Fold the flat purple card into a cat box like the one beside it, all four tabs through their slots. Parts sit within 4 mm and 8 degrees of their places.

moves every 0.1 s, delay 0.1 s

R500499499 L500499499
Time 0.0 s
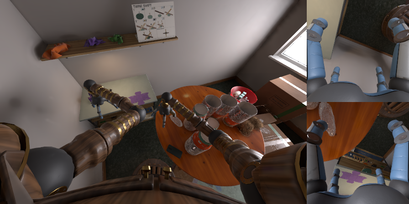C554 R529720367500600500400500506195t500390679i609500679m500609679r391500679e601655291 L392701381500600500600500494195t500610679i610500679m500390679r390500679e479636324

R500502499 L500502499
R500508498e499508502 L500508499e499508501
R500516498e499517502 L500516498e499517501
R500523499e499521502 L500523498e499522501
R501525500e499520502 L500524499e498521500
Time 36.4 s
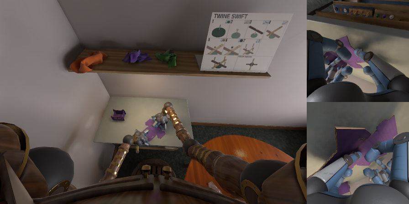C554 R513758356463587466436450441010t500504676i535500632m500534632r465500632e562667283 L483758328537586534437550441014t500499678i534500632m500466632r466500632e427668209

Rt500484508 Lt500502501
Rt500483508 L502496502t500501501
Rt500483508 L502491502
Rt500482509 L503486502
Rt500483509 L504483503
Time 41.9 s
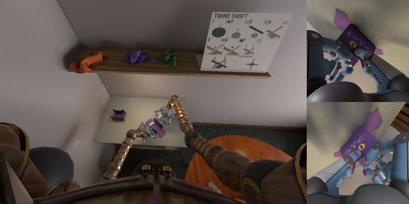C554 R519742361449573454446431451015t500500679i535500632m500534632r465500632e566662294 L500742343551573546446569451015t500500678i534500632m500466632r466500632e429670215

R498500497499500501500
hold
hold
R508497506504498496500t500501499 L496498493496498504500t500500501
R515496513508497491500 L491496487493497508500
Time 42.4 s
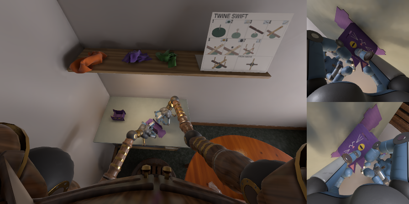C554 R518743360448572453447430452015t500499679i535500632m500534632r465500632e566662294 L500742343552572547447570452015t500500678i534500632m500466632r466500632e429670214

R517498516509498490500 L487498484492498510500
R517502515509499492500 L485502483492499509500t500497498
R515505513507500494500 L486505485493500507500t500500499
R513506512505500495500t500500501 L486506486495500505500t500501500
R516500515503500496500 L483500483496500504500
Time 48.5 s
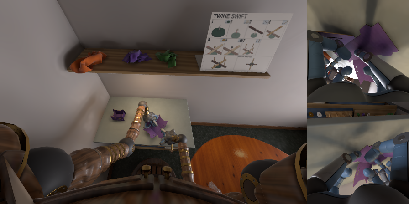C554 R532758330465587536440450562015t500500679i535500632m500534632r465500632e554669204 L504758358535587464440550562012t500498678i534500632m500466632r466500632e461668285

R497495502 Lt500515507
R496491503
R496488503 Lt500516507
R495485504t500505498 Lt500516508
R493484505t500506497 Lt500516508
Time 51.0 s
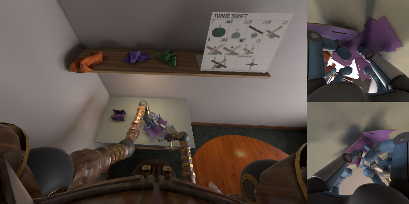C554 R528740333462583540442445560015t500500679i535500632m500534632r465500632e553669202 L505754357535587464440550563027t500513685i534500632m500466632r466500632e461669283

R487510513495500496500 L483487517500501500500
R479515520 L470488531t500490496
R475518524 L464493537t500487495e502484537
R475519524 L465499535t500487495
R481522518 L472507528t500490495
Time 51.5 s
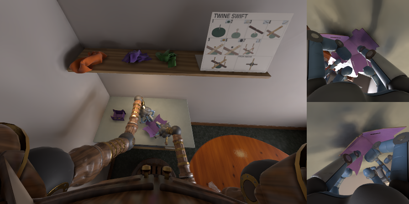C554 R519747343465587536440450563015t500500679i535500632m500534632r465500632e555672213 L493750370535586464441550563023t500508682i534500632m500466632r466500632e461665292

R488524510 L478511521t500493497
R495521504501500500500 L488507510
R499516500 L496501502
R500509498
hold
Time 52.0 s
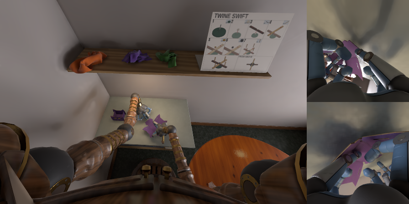C554 R515758347465586536440450562011t500504677i535500632m500534632r465500632e557674221 L485753378534587464441550563015t500500679i534500632m500466632r466500632e459659304

Rt500495503 L501500499
Rt500494503
Rt500493504
Rt500492504
L500502499
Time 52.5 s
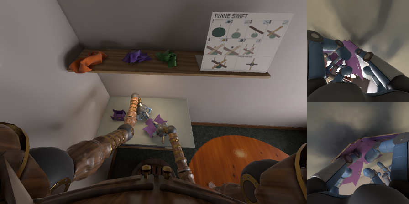C554 R515758347465586537440449562011t500504677i535500632m500534632r465500632e557674221 L485754378534587464440550563015t500500679i534500632m500466632r466500632e459659304

Rt500491505 L499506500500501500500
Rt500491505 L499508501
Rt500490505 L500507501
Rt500489505 L500505500
Rt500489506 L500503498
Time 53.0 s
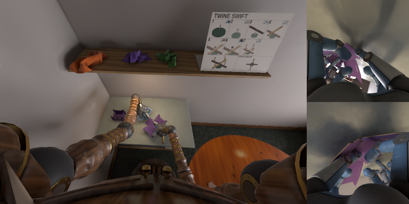C554 R515758347465586537440449562012t500503677i535500632m500534632r465500632e557674221 L485757378534587463441550563015t500500679i534500632m500466632r466500632e459657307

L502502497
L504501495
Rt500488506 L504500494
Rt500489505 L504500494t500502501
Rt500488506 L504499495
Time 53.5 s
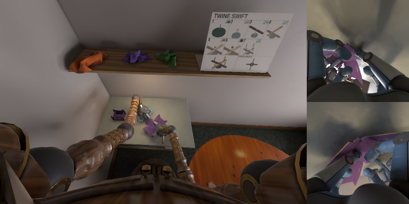C554 R515758348465586537440449562012t500503677i535500632m500534632r465500632e557674221 L486758377534587464441550564013t500499678i534500632m500466632r466500632e459658306

L503498496
Rt500486506 L503496496t500502501
Rt500487506 L503493496
Rt500486506 L503490496t500499499
Rt500486507 L503487496t500496498
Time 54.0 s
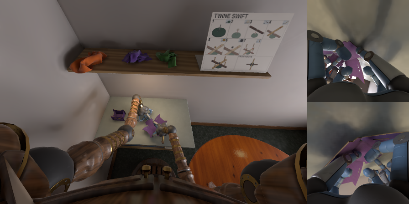C554 R515758347465586537440449562013t500502677i535500632m500534632r465500632e557674221 L488755375534587464441549564020t500505681i534500632m500466632r466500632e460660302

L505485494t500494497
Rt500486507 L507484492
Rt500486507 L509484490t500492496
Rt500485507 L511485487t500491495
L511490486496500496500t500491495
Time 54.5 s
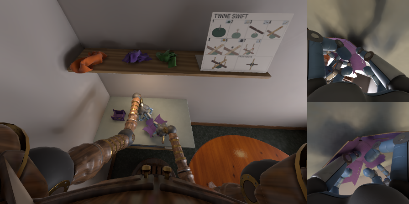C554 R515758347465586537440449562014t500501678i535500632m500534632r465500632e557674221 L490747374534587465440549564018t500503680i534500632m500466632r466500632e461663297

L510498487490501491500
L508501490487501488500
L509501491487500488500t500503502
L509500491488500490500
L507499492491500492500t500506503
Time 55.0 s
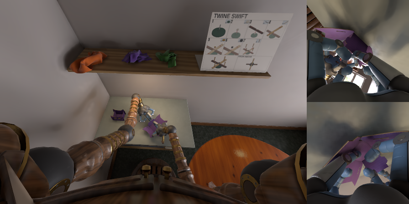C554 R515758348465586537440449562014t500501678i535500632m500534632r465500632e557674221 L495745367547573450450569553008t500494675i534500632m500466632r466500632e460659303

L504499495495500494500t500506503
Lt500506503
Rt500485508
hold
Rt500484508 Lt500501501
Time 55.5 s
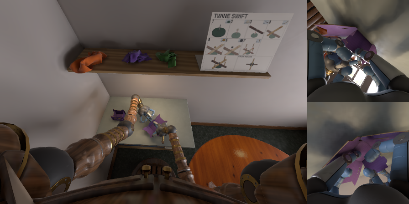C554 R515757348465586537440449562014t500501678i535500632m500534632r465500632e557674221 L497745366551566445455575548015t500501679i534500632m500466632r466500632e459656309

Rt500482508 L497501502503500503500
L492502507508500508500
R498501500 L489504511512500511500
R495496503t500481508 L489507512512500512500t500499500
R496489503t500482507 L488505512511500510500t500499499
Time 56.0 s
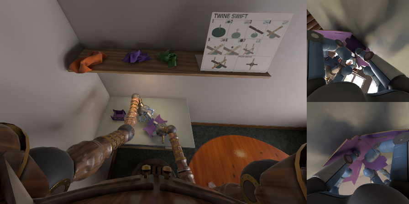C554 R514756349465586537440449562020t500495681i535500632m500534632r465500632e557674222 L492747371541580456446560559016t500501680i534500632m500466632r466500632e460660302

R499482499t500488505 L487497513509500508500
R505475492t500491503 L488494512506500506500e503500499
R510468486500501500500t500511496 L490496509
R519471478t500516493e492494475 L494498505
R528480469t500516493
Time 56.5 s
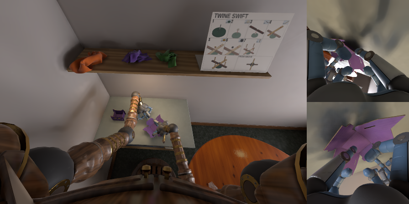C554 R517744344465586537441450563027t500487685i535500632m500534632r465500632e556673217 L487747377534587464441550564015t500500678i534500632m500466632r466500632e460661300

R532492465
R530504467
R523512476t500501499 L500500499
R513516486
R505514494
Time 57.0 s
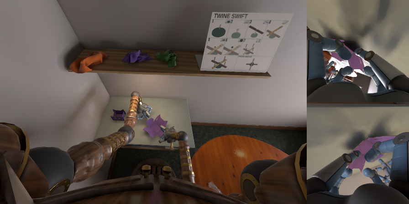C554 R531745329465586537441449563015t500500679i535500632m500534632r465500632e553668201 L486747377534587464441550564015t500500678i534500632m500466632r466500632e460660302

hold
R500501499
hold
hold
R498510500500501500500 L506505493500501500500
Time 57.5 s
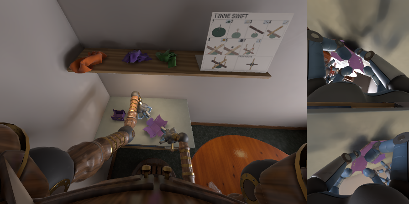C554 R532747329465586536441450563015t500500678i535500632m500534632r465500632e553668200 L486747377534587464441550564015t500500678i534500632m500466632r466500632e460660301

R495518503 L512510488
R492508507 L513505486499501499500
R490493510 L512495487498500498500
R488487511502500502500 L512490487497500496500
R488488511504500503500 L510492487496500495500
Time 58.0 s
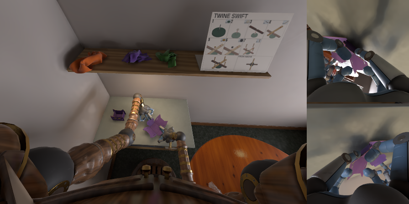C554 R527748333465586538442448563015t500500678i535500632m500534632r465500632e553669204 L493747370536585461443553563015t500501678i534500632m500466632r466500632e461662297

R489491511506500504500 L510495487495500495500
R488494512506500505500 L511497487494500495500
R488498512506500506500t500501500 L511500488494500495500t500499500
R489501512506500506500 L510502489495500495500
R490504510506500506500 L509505489495500495500
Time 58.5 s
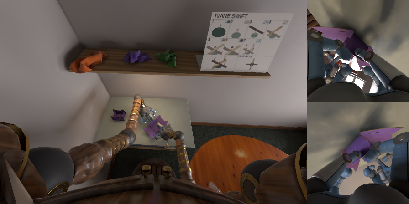C554 R521746340458579545447438558015t500500679i535500632m500534632r465500632e554670205 L498746365542578453448563558015t500500679i534500632m500466632r466500632e462662297

R490507508506500506500 L508507490494500495500
R492509507506500505500 L506508492495500495500
R494509506506500505500 L504508494496500496500
R496508504505501504500t500499501 L503508495496500497500
R498506501504501503500 L502505497497500497500t500501501
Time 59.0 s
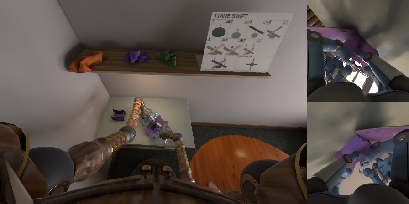C554 R516750345451569553453428551014t500501678i535500632m500534632r465500632e555671207 L502750360548569446454572551014t500499678i534500632m500466632r466500632e462660302

R499503500502500502500 L501502498
Rt500500499
Rt500501499 Lt500502501
Rt500500499 Lt500500499
Rt500498501
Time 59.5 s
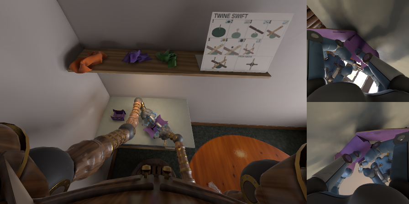C554 R516751345449567555455425549014t500501678i535500632m500534632r465500632e556671208 L503751360550567445455574550015t500500679i534500632m500466632r466500632e462658305

R500499498500500499500 L499498499501500501500t500501500
R504493495497499497500 L498493500503499503500
R508487491494498495500 L496488501506498505500
R512486488492498493500 L492486505508498507500
R513488485492499492500 L488487510508499507500
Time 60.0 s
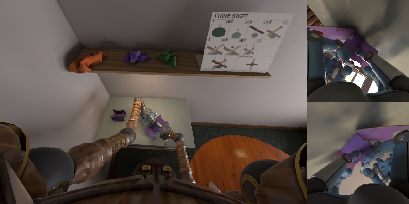C554 R519748342452572550450431552016t500499679i535500632m500534632r465500632e555670206 L501748361547573450450568554016t500501679i534500632m500466632r466500632e462661299

R514493484492500492500t500501500e494498496 L486493513507500507500t500499500
R514497485493500493500 L485497515506500507500
R515491485493500494500 L483493518506500506500
R514480485493500494500 L479485521506500505500
R506469492492500492500 L472477521506498506500
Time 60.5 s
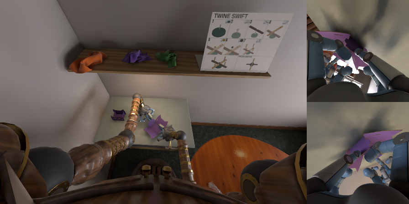C554 R527743334462584539442445561015t500500679i535500632m500534632r465500632e553669203 L492744370537584461442554561015t500500679i534500632m500466632r466500632e461663295

R497465500490500489500 L466473520507495507500
R488469511488500488500 L463472517508492509500e496504493
R481476519487500489500 L462473513509491510500
R477485523487500489500 L463477508509490511500
R475491525488499489500 L465482503508490512500
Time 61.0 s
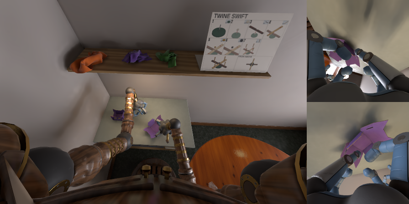C554 R523729338479595522434470569015t500500679i535500632m500534632r465500632e556673218 L473730381527594479428535560015t500500679i534500632m500466632r466500632e458665293

R475495526489499489500 L468486499508490512500
R476496525489500489500 L470488497507491512500
R480497520491500491500 L476491497506493510500
R485498514493500494500 L482494498504494507500
R492499507496500497500 L491497498502497504500
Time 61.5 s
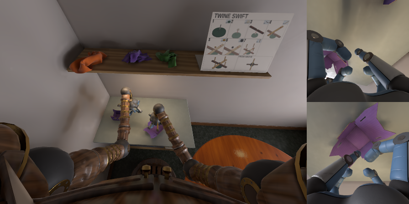C554 R511727350500600501431499572015t500500679i535500632m500534632r465500632e560674259 L456724381509599495413510548015t500500679i534500632m500466632r466500632e454670281

L498498498
L501499498500500501500
R501499498
hold
hold
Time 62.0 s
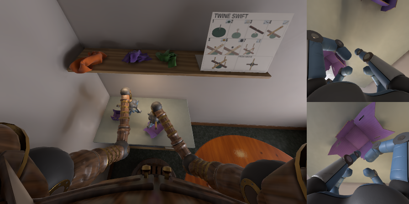C554 R510727351500600500431500572015t500500679i535500632m500534632r465500632e560674261 L455723381507600496413508548015t500500679i534500632m500466632r466500632e453670281

Rt500494502i501500503m500501503r499500503
Rt500463511i516500523m500516523r484500523 L500499499
Rt500421509i555500540m500555540r445500540
Rt500391490i590500529m500590529r410500529
Rt500403473i584500508m500584508r416500508
Ri552500491
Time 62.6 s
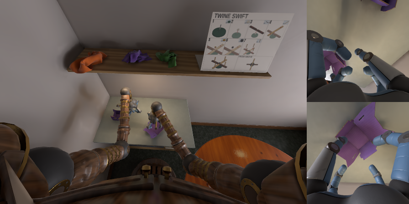C554 R510727351500600500431500572174t500407685i600500674m500600674r400500674e560674261 L455723381507600496413508548015t500500679i534500632m500466632r466500632e453670281

Rt500470481i524500490m500524490r476500490
Rt500490492
Rt500496496i505500497
hold
hold
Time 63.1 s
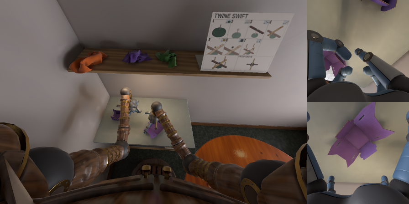C554 R510727351500600500431500572195t500364659i638500662m500638662r362500662e560674261 L455723381507600496413509548015t500500679i534500632m500466632r466500632e453670281

R500513499
R501527498500501501500
R501536498
R501538498
R501533498
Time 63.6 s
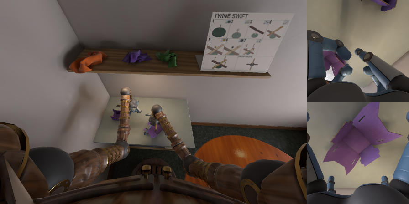C554 R510741351500600500432500573195t500364659i638500662m500638662r362500662e560674259 L455723381507600496413508548015t500500679i534500632m500466632r466500632e453670281

R501523498
R501512499
hold
hold
hold
hold
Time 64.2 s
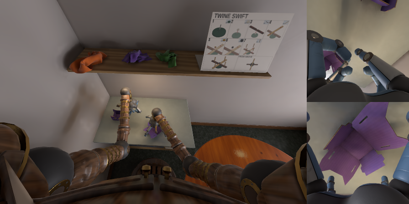C554 R510748351499600500432499573195t500364659i638500662m500638662r362500662e560674259 L455723381507600496413508548015t500500679i534500632m500466632r466500632e453670281

R501499498
hold
hold
hold
Rt500503503i490500507m500488508r512500508
Rt500521514i486500509m500486509r514500509
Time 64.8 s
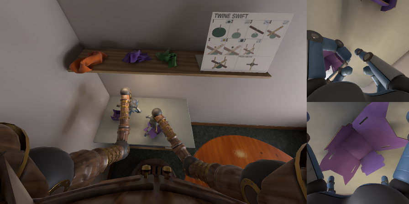C554 R511748351499600500432499573195t500364659i638500662m500638662r362500662e560674258 L455723381507600496413509548015t500500679i534500632m500466632r466500632e453670281

Rt500521514i486500509m500486509r514500509
Rt500522513i485500508m500485508r515500508
Rt500523511i485500507m500485507r515500507
Rt500522509i485500506m500485506r515500506
Rt500518507i485500506m500485506r514500506
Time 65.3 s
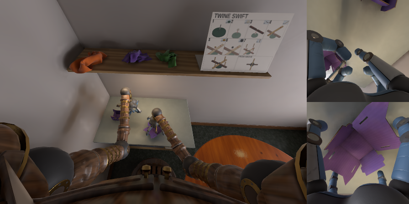C554 R511748351499600500432499573194t500400680i614500675m500613676r386500676e560674258 L455723381507600496413509548015t500500679i534500632m500466632r466500632e453670281

Rt500511503i485500505m500484505r516501505
Rt500508502i484499505m500484505r516501505
Rt500506501i484499504m500484504r516501504
Rt500507500i484499503m500484503r513501502
Rt500507500m500484502r508500501
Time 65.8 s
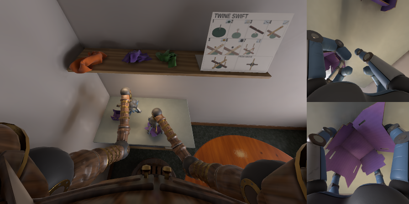C554 R511748351499600500432499573159t500413684i596500681m500592683r404500682e560674258 L455723381507600496413509548015t500500679i534500632m500466632r466500632e453670281

Rt500508500m500486501r505500500
Rt500509499i495500500m500489500r504500500
Rt500508499i495500500m500491499r506500500
Rt500507498i494500500m500493499r506500500
Rt500508498i494500501m500493499r506500501
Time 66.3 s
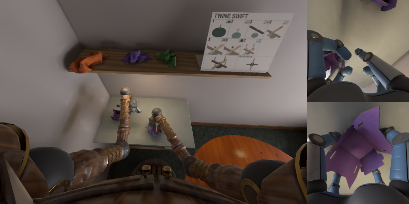C554 R511748351499600500432499573128t500426683i585499682m500574683r413501682e560674258 L455723381507600496413509548015t500500679i534500632m500466632r466500632e453670281

hold
hold
hold
hold
hold
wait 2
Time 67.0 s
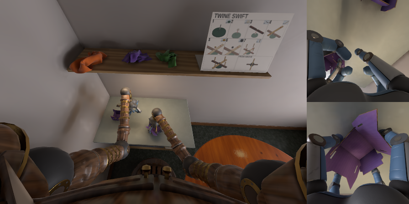C554 R511748351499600500432499573117t500433681i581499683m500569683r417501683e560674258 L455723381507600496413509548015t500500679i534500632m500466632r466500632e453670281

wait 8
Rt500515497m500487498
hold
Rt500512498
Rt500508498m499489497
Rt500503500m499488497
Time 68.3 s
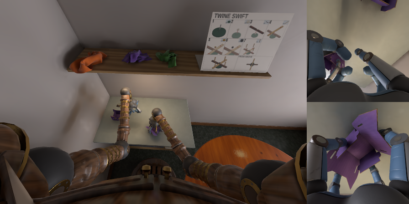C554 R511748351499600500432499573089t500448679i581499683m500556680r417501683e560674258 L455723381507600496413509548015t500500679i534500632m500466632r466500632e453670281

Rt500501500m499487497
Rm500489497
Rt500498500m500494497
Rm501502499
Rt500499500m501511501
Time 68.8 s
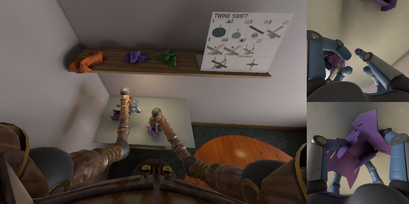C554 R511748351499600500432499573076t500448679i580499683m500543676r417501683e560674258 L455723381507600496413509548015t500500679i534500632m500466632r466500632e453670281

Rm501513503
Rm500507502
Rm500501501
Rm500498500
Rt500493500m500510500
